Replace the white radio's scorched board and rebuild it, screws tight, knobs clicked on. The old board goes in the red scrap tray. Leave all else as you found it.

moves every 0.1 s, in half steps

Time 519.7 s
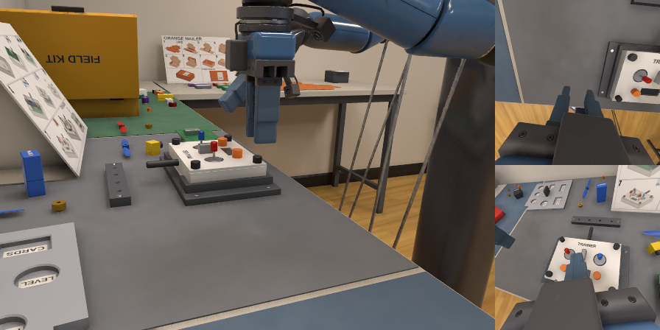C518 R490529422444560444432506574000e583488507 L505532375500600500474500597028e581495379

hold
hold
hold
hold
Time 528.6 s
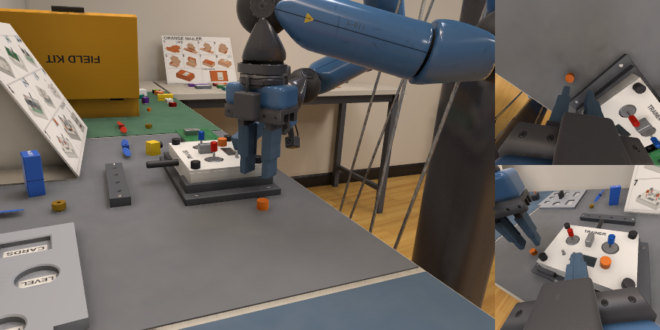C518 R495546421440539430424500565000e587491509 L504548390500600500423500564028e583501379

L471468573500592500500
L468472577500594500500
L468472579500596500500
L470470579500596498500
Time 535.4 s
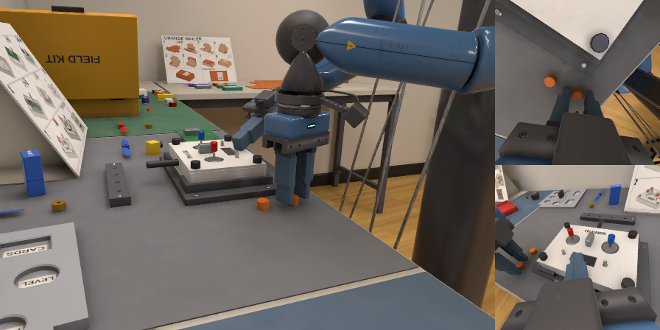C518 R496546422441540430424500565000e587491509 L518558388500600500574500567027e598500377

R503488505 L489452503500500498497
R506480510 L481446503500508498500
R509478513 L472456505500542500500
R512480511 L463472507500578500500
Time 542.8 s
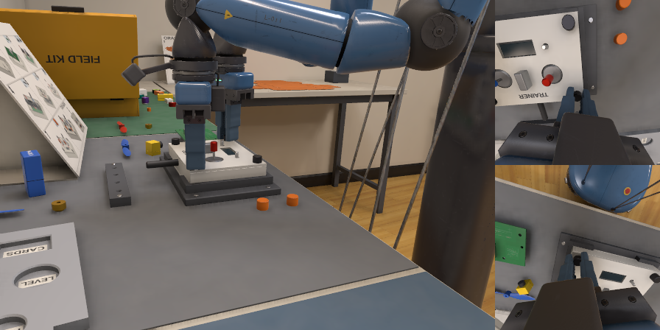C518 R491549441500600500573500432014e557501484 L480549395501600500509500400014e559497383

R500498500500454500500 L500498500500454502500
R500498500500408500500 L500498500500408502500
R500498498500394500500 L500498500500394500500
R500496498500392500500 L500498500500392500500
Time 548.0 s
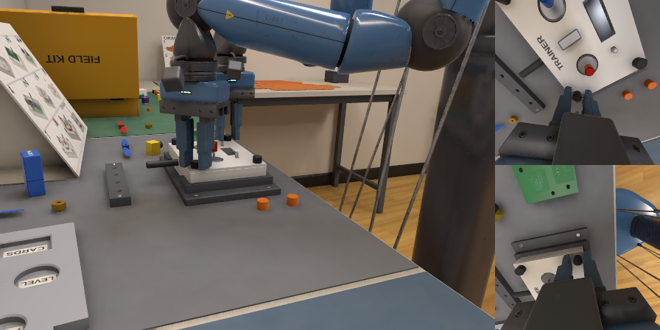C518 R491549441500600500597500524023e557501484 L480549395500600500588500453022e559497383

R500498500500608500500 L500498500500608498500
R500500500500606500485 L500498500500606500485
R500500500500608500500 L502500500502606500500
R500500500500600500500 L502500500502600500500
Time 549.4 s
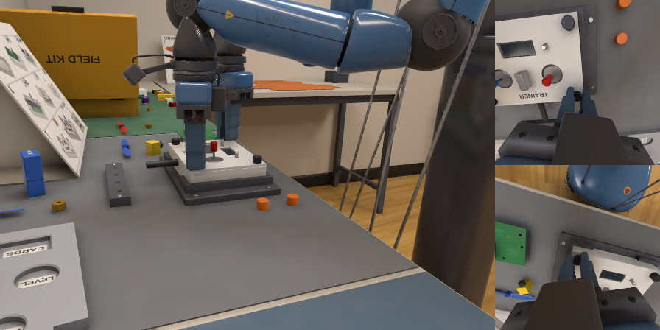C518 R490549441500600500573500431015e557501484 L480549395500600500509500400014e559497383

R502502500500454500500 L500500500500454500500
R502502500500408500500 L500500500500408500500
R502502500500394500500 L500500500500394500500
R500502500500392500500 L500500500498392500500
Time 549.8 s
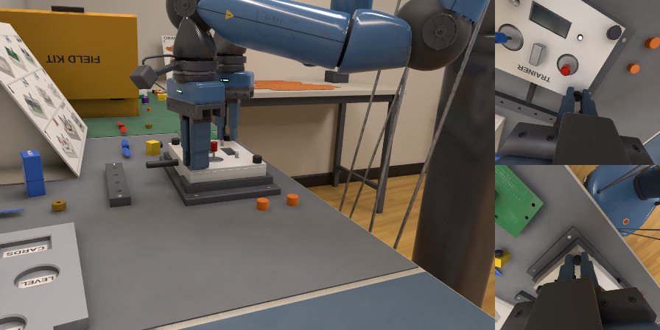C518 R491549441500600500599500489015e557500484 L480549396500600500568500426014e559497383

R500502500500390500500 L500500498498392500500
R500502500500390500500 L500500498500392500500
R500502500500392500500 L500500498500392500500
R500502500500392500500 L500500498498392500500
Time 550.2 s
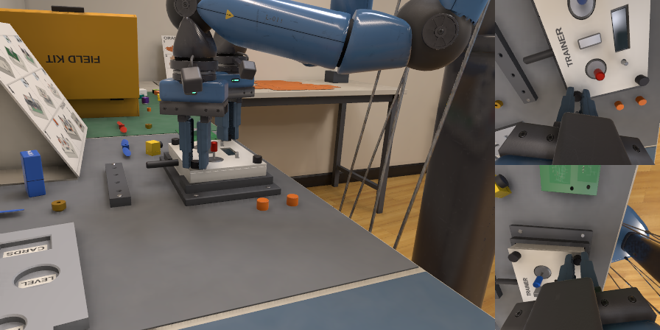C518 R491549441500600500575500566015e557501484 L480549396500600500600500500014e559497383

R500502500500392500500 L500500498498392500500
R500502500500392500500 L500500498500392500500
R500502500500392500500 L500500498500394500500
R500502500500392500500 L502500499500394500500
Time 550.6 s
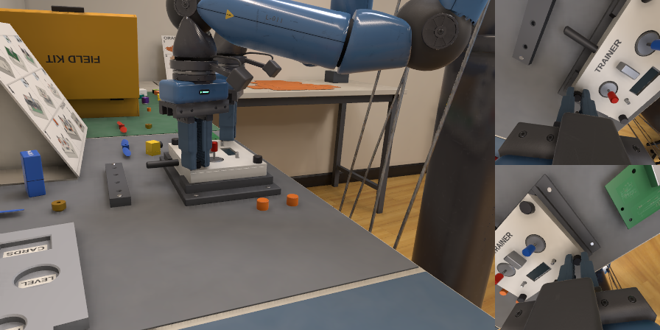C518 R491549441500600500502500600015e557501484 L480549395500600500568500574014e559497383

R500502500500390500500 L502500500500392500500
R500502500500390500500 L502500500498392500500
R500502500500392500500 L502500500500392500500
R500502498500392500500 L502500500500392500500
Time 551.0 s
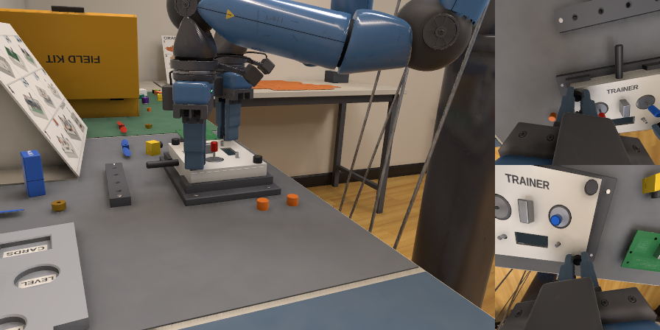C518 R491549441500600500427500569015e558500484 L480549395500600500491500600014e559497383

R500502498500392500500 L502500500500394498500
R500502498500392500500 L502500500500394498500
R500502498500392500500 L502500500500392500500
R500502498500392500500 L501500502500392500500
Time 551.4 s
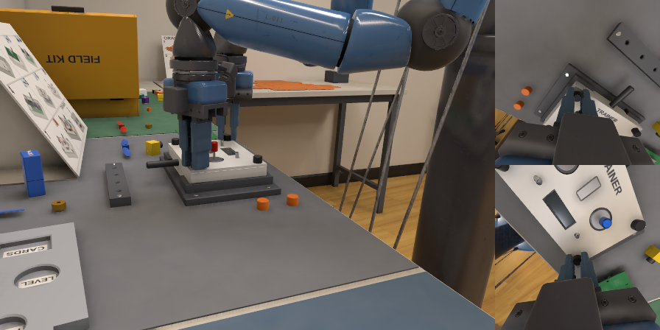C518 R491549441500600500400500494015e558500484 L480549395500600500420500561014e559497383

R500502498500392500500 L501500502500394500500
R500502498500390498500 L501500502500392500500
R500502498500390498500 L501500502500392500500
R500502498500390500500 L500500502500392500500
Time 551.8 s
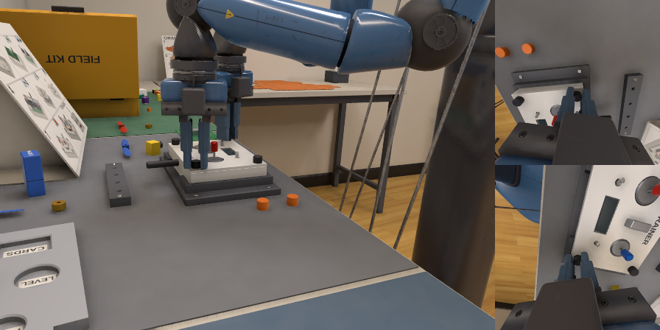C518 R490549441500600501438500422015e557501484 L480549395500600500402500482014e559497383

R500502498498392500500 L500500502500394500500
R502502499498392500510 L500500502500394500510
R502502499500390500508 L500500502500392500508
R502502499500406500500 L500500502500406500500
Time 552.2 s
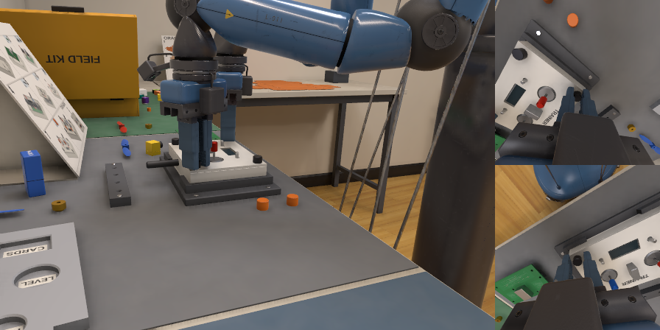C518 R491549441500600500514500401025e557501484 L480549395501600500445500417014e559497383

R500502500500484500500 L500500502500484500500
R500500502500566500500 L500500502500566500500
R500498500500602500500 L500500500500602500500
R500498500500608500500 L500500500500608500500
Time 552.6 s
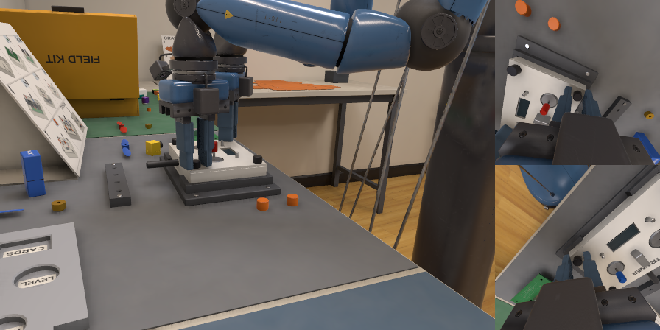C518 R491549441500600500468500405023e557501484 L480549395501600500413500451022e559497383

R500500500500606500500 L500500500500606500500
R500500500500608500500 L500500500500608500500
R500500500500608500500 L500500498502608500500
R500500500500608500500 L500500500502608500500
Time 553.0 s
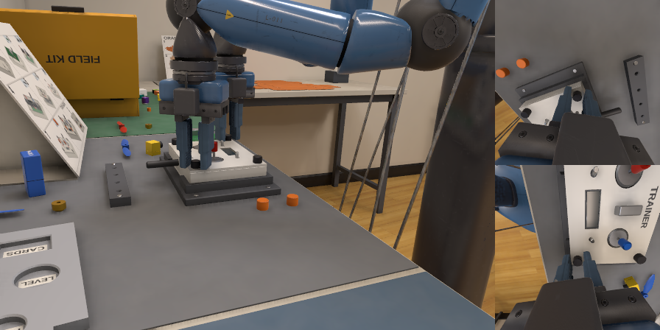C518 R491549441500600500409500459023e557501484 L480549395500600500405500530022e559497383

R500500500500608502500 L500498500500608500500
R500500500500608502500 L500498500500608500500
R500498500500606500500 L500500500500606500500
R500498500500606498500 L500500500500606500500
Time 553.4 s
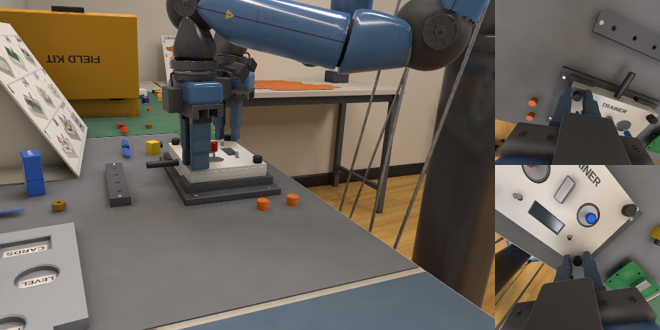C518 R491549441500600500408500540023e557501484 L480549395500600500458500591022e559497383

R500500500500608500500 L502500500500608500500
R500500500500608500500 L500500500500608500500
R502498500500608500500 L500496500500608500500
R502494500500608500500 L500494500500608500500
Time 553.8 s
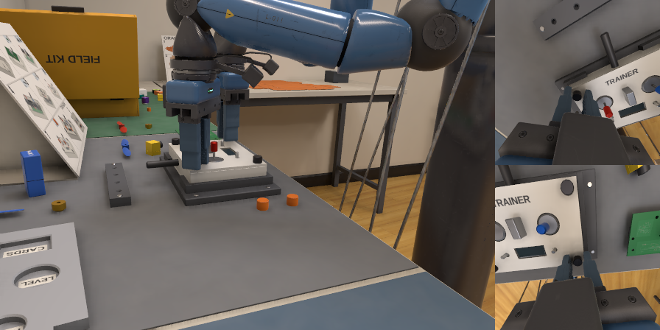C518 R491549441500600500467500595023e557501484 L480549395500600500539500592022e559497383

R500496500500608500500 L500496500500608500500
R500498500500608500500 L500498500500608500500
R500500498500608500500 L500500500500608500500
R500500498500608502500 L500500500500608500500
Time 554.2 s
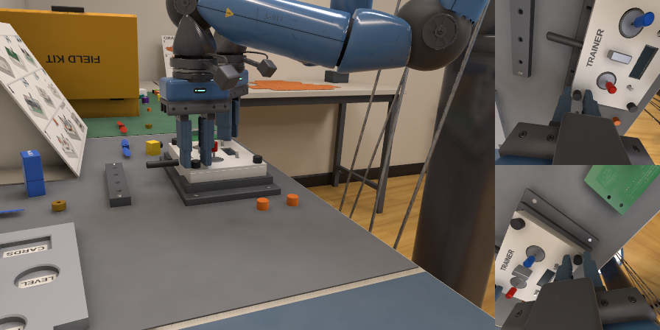C518 R491548441500600500548500588023e557501484 L480548395500600500594500534022e559497383

R500500500500606502500 L500500500500606500500
R500500502500606500500 L502500500500606500500
R500500500500608500500 L502500500500608500500
R500498500500608500500 L500500500500608500500
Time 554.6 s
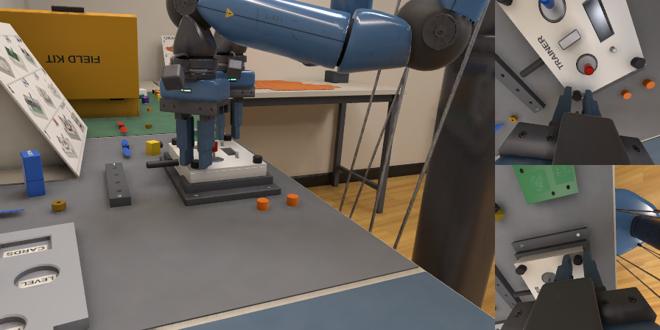C518 R491548441500600500597500524023e557501484 L480548395500600500589500454022e559497383

R500498500500608500500 L500498500500608500500
R500500500500608500485 L500498500500608500485
R500500500500608500500 L500500500500608500500
R500500500500600500500 L500500500500600500500
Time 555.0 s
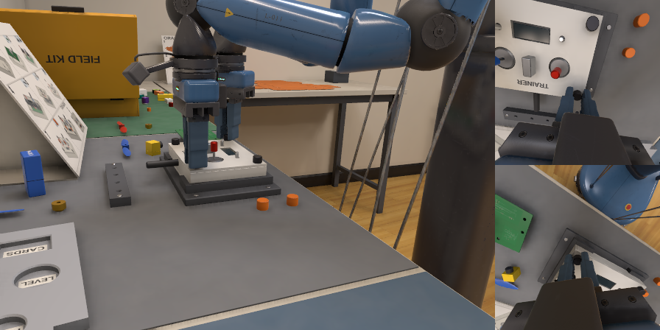C518 R491548441500600500584500445015e557501484 L480548395500600500526500404015e559497383

R500500500500562502500 L500500500500562500500
hold
R500500500500502500500
hold
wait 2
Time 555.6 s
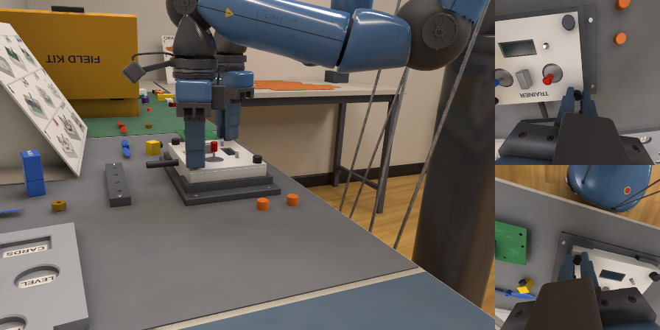C518 R491548441500600500573500431015e557501484 L480548395500600500509500400014e559497383

R500500500500454500500 L500500500500454500500
R500500500500408500500 L500500500500408500500
R500500500500394500500 L500500500500394500500
R500500500500392500500 L500500500500394500500
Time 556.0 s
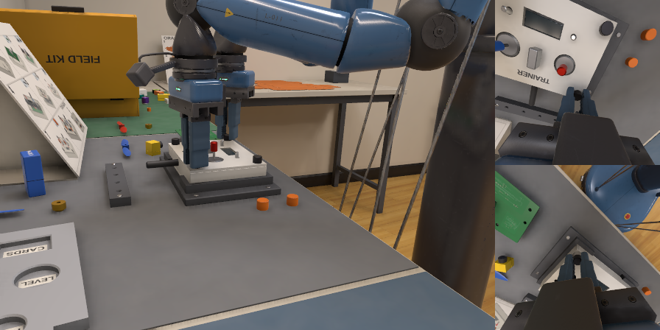C518 R491548441500600500598500480015e557501484 L480548395500600500560500420014e559497383

R500500500500392500500 L500500500500394500500
R500500500500394500500 L500500500500392500500
R500500500500394500500 L500500500500392500500
R500500500500392500500 L500500500500392500500
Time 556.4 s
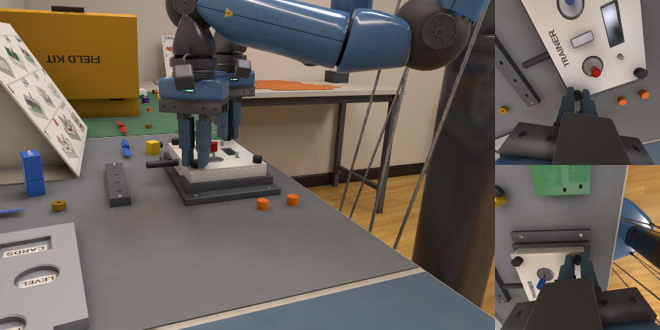C518 R491548441500600500581500558015e557501484 L480548395500600500599500490014e559497383

R500500500500392500500 L500500500500392500500
R500500500500392500500 L502500500498392500500
R500500500500392500500 L502500500498394500500
R500500500500392500500 L500500500500394500500
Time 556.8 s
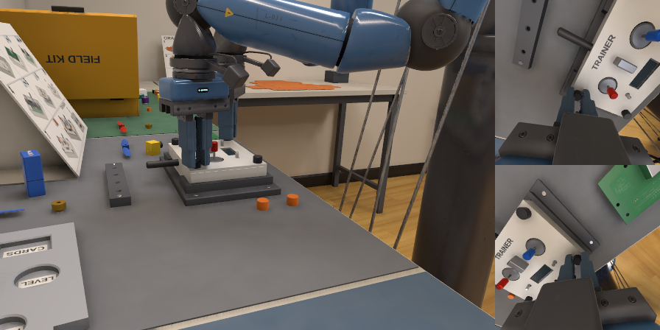C518 R491548441500600500511500599015e557501484 L480548395500600500575500566014e559497383

R500500498500394500500 L500500500500392500500
R500500498500392500500 L500500500500392500500
R500500498500392500500 L500500500500392500500
R500500498500392500500 L500500500500392500500
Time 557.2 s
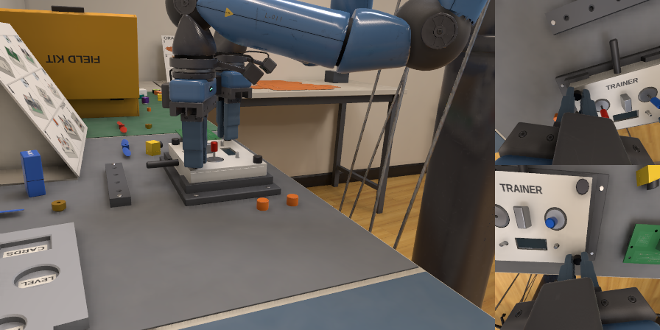C518 R491548441500600500435500576015e557501484 L480548395500600500502500600014e559497383

R500500498500392500500 L500500500500392500500
R500500498500392500500 L500500500500392500500
R500500498500392500500 L500500500498392500500
R500500498500392500500 L500500500498392500500
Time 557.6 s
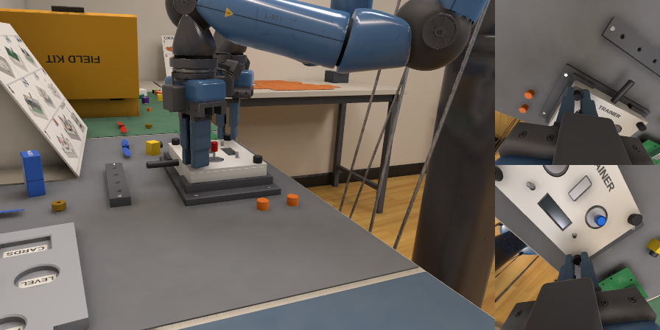C518 R491548441500600500401500513015e557501484 L480548395500600500434500576014e559497383

R500500498500392500500 L500500500500394500500
R500500498500392500500 L500500502500394502500
R500500498500392500500 L500500502500392502500
R500500498500392500500 L500500502500392500500
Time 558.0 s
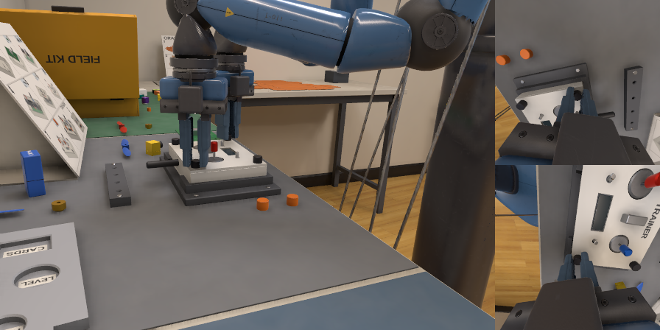C518 R491548441500600500430500428015e557501484 L480548395500600500400500493014e559497383

R500500498500392500500 L500500502500392500500
R500500498500392500510 L500500500500392500510
R500500498500392498508 L500500500500392500508
R500500500500408498500 L500500500500408500500
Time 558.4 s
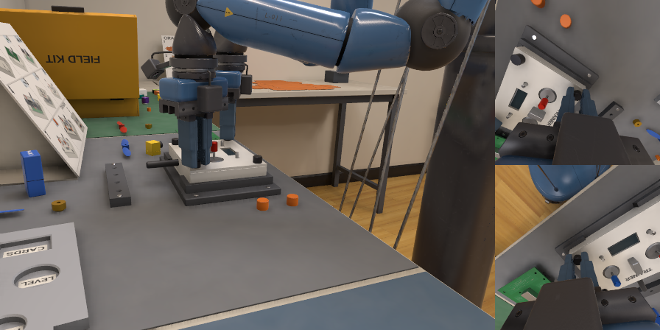C518 R491548441500600500506500400015e557501484 L480548395501600500438500421014e559497383

R500500500500486500500 L500500502500484500500
R500500500500566500500 L500500500500566500500
R500500500500600500500 L500500500500602500500
R500500500500608500500 L502500500500608500500
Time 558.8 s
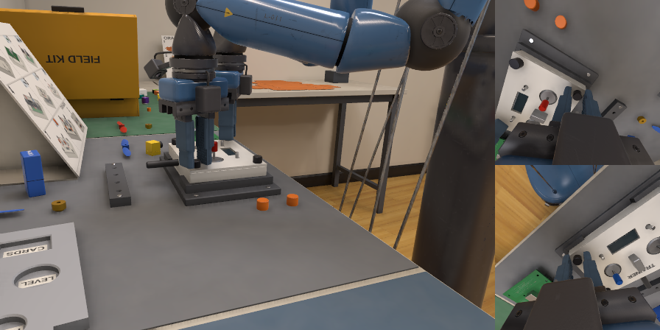C518 R491548441500600500489500401023e557501484 L480548395501600500425500434022e559497383

R500500500500608500500 L502500500502608500500
R500500500500608500500 L500500500502606500500
R500500500500608502500 L500498500500606500500
R500500500500608500500 L500498500500608500500
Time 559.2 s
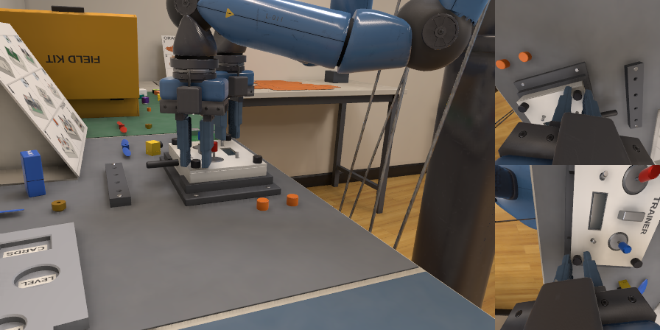C518 R490548441500600500413500450023e557501484 L480548395500600500402500520022e559497383

R502498500500608500500 L500500500500608500500
R502498500500606500500 L500500500500608500500
R500500500500606500500 L500500500500608500500
R500500500500608500500 L500500500500608500500
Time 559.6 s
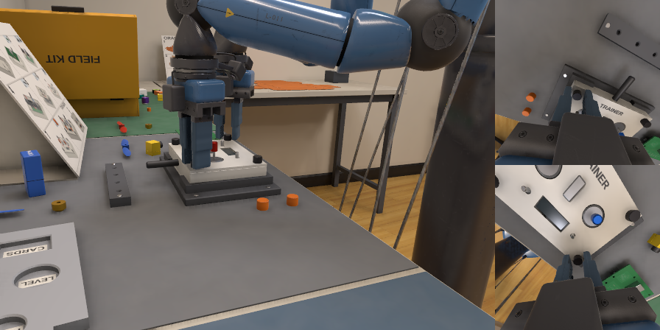C518 R491548441500600500405500530023e557501484 L480548395500600500449500586022e559497383

R500500500500608500500 L500500500500608500500
R500500500500608500500 L500500500500606500500
R500500500500608500500 L500498500500606500500
R500500500500606500500 L500498500500608500500
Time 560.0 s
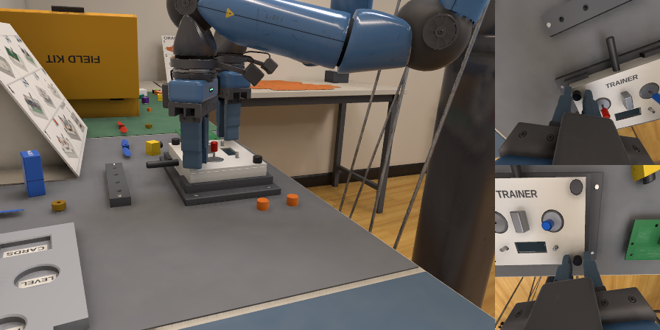C518 R491548441500600500458500591023e557501484 L480548395500600500528500596022e559497383

R500498500500608500500 L500500500500608500500
R500498500500608500500 L500500500500608500500
R500500500500606500500 L500500500500608500500
R500500500500608500500 L500500500500608500500
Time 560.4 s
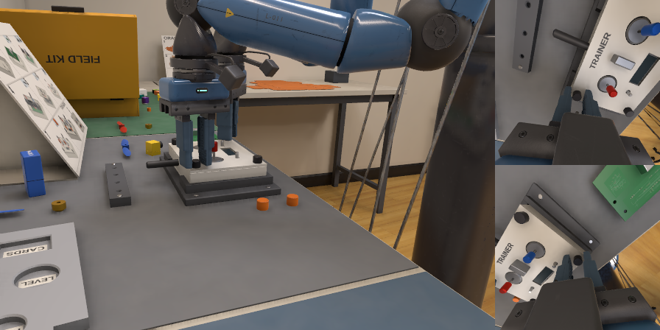C518 R491548441500600500538500593023e557501484 L480548395500600500590500543022e559497383

R500500500500608500500 L500500500500608500500
R500500500500608500500 L502498500500606500500
R502500500500608500500 L502498500500606500500
R502498499500608502500 L500500500500608500500
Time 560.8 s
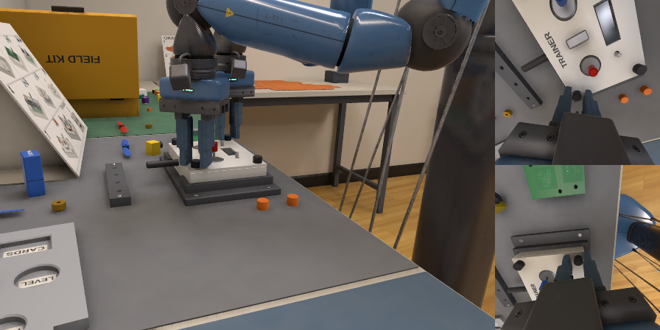C518 R491548441500600500594500534023e557501484 L480548395500600500593500463022e559497383

R500498498500608502500 L500500500500608500500
R500500500500606500485 L500500500500608500485
R500500502500606500500 L500500500500608500500
R500500500500600500500 L500500500500600500500
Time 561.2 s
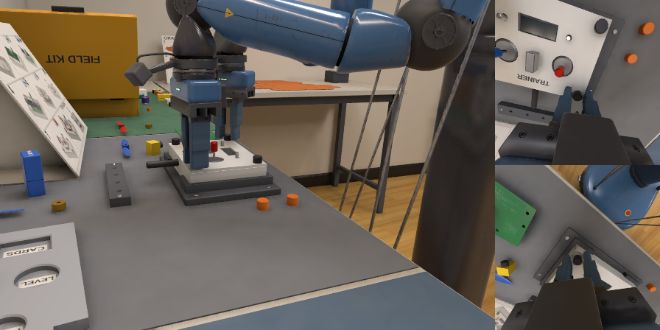C518 R491548441500600500589500454023e557501484 L480548395500600500535500407022e559497383

R500500500500562500500 L500498500500562500500
R500500500500522500500
hold
hold
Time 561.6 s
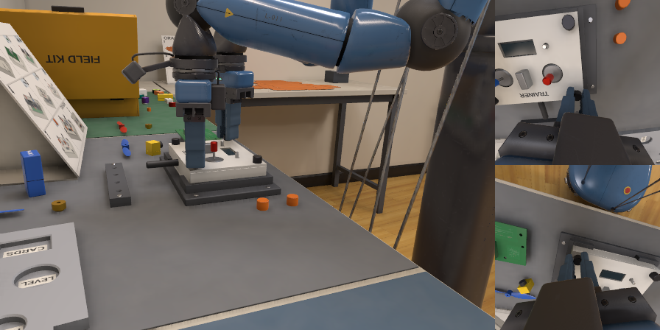C518 R491548441500600500572500431015e557501484 L480548395500600500509500400014e559497383

hold
hold
R500500500500454500500 L500498500500454500500
R500500500500408500500 L500498500500408500500
R500500500500392500500 L500498500500394500500
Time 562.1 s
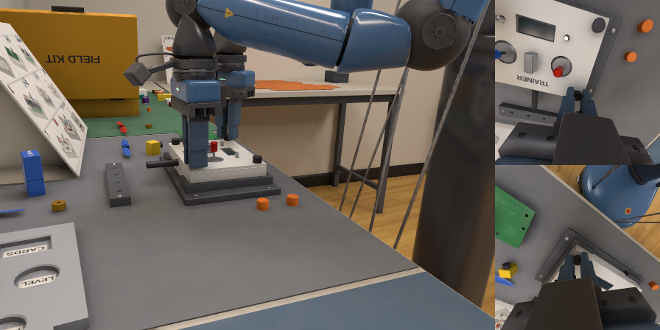C518 R491548441500600500595500470015e557501484 L480548395500600500551500414014e559497383

R500500500500392500500 L500498500500394500500
R500500500500392500500 L500500500500392500500
R500500500500392500500 L500500500498392500500
R500500500500394500500 L502500500498394500500
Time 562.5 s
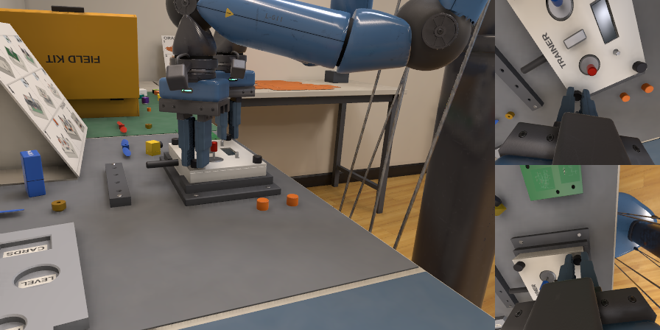C518 R491548441500600500587500550015e557500484 L480548395500600500598500480014e559497383

R500500500500392500500 L502500500500392500500
R500500500500392500500 L500500500500392500500
R500500500500392500500 L500500500500392500500
R500500500500392500500 L500500500500392500500
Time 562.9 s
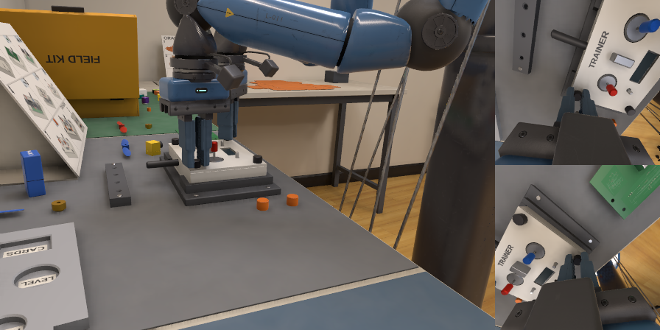C518 R491548441500600500521500598015e557500484 L480548395500600500581500559014e559497383

R500500500500392500500 L500500500500392500500
R500500498500394500500 L500500500500392500500
R500500498500394500500 L500500500500392500500
R500500498500392500500 L502500500500392500500
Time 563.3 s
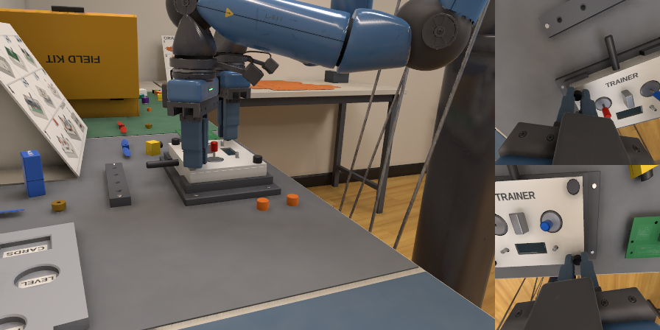C518 R491548441500600500443500582015e557500484 L480548395500600500511500599014e559497383

R500500500500392500500 L502500500500394500500
R500500498500392500500 L502500500500394500500
R500500498500392500500 L502500500500392500500
R500500498500392500500 L500500500500392500500
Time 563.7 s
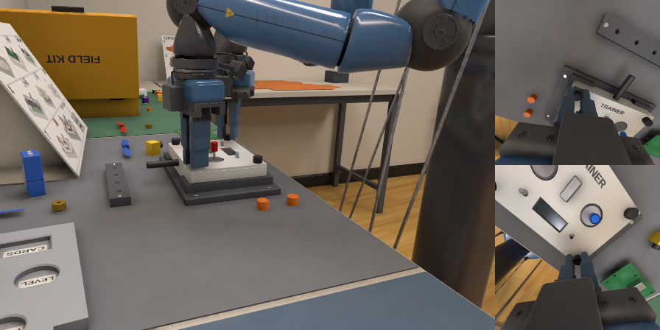C518 R491548441500600500401500513015e557501484 L480548395500600500435500576014e559497383

R500500498500392500500 L500500502500392500500
R500500498500392500500 L500500502500392500500
R500500498500392500500 L500500502500392500500
R500500498500392500500 L500500502500392500500
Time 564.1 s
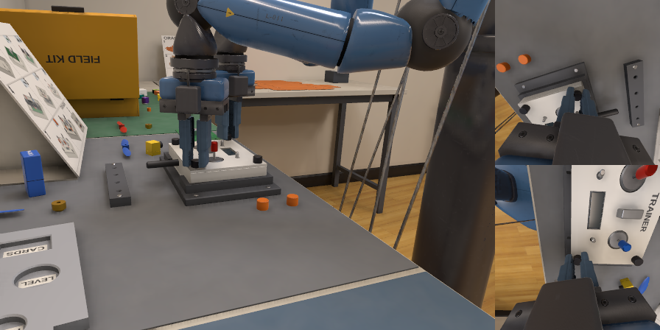C518 R491548441499600500423500436015e557501484 L480548395500600500400500503014e559497383

R500500498500392500500 L500500502500392500500
R500500498500392498500 L500500502500394500500
R500500500500392498510 L500500500500394500510
R500500500500392500508 L500500500500392500508
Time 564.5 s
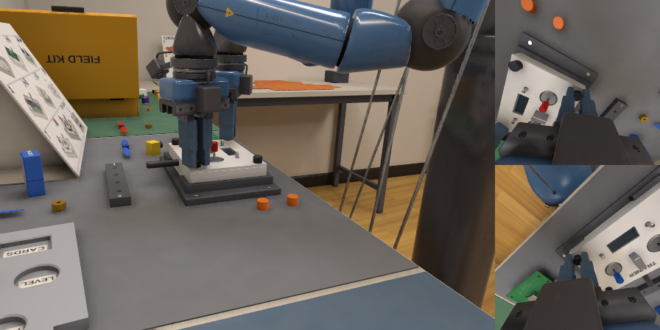C518 R491548441500600500496500400015e557501484 L480548395500600500430500429014e559497383

R500500500500408500500 L500500500500408500500
R500500500500484500500 L500500500500484500500
R500500500500566500500 L500500500500566500500
R500500500500602500500 L500500500500602500500
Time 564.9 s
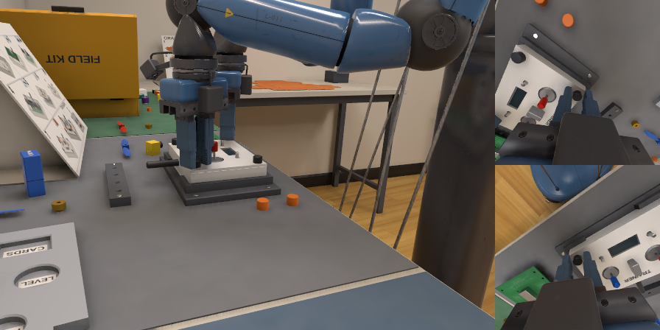C518 R491548441500600500489500401023e557501484 L480548395500600500425500434022e559497383

R500500500500608500500 L500500500500608500500
R500500500500608500500 L500498500500606500500
R500500500500608500500 L500498500500606500500
R500500500500608500500 L500500500500608500500
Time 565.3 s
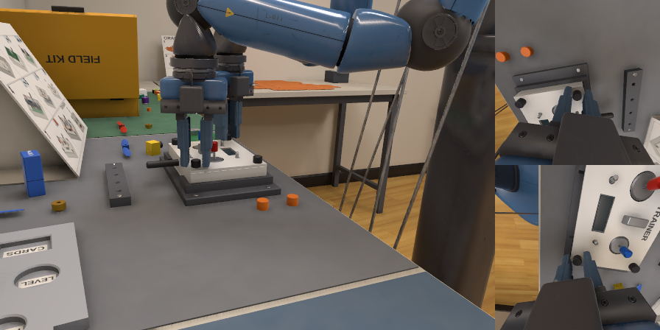C518 R491548441500600500419500441023e557501484 L480548395500600499400500510022e559497383

R500500500500608500500 L500500500500608498500
R500498500500608500500 L502500500500608498500
R500498500500606500500 L500500500502608500500
R502500499500608500500 L500500500502608500500
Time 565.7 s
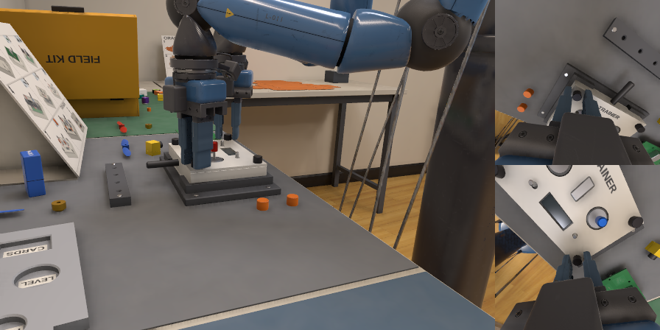C518 R490548441500600500402500520023e557501484 L480548395500600500440500580022e559497383

R502500499500608500500 L500498500500608500500
R500500500500606500500 L500498500500608500500
R500500502500608500500 L500500500500606500500
R500500500500608500500 L500500500500606500500
